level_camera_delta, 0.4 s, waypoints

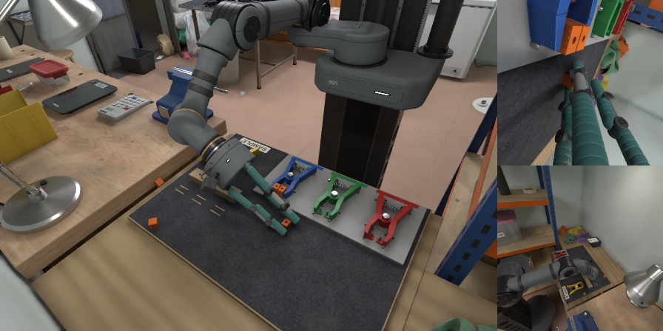R 49 491 394, 68 50 -53, 73 -44 53, 30. Base. Camera 529, -4 65 76, 100 7 0

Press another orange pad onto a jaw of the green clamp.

R500486500500498505500 B500500500
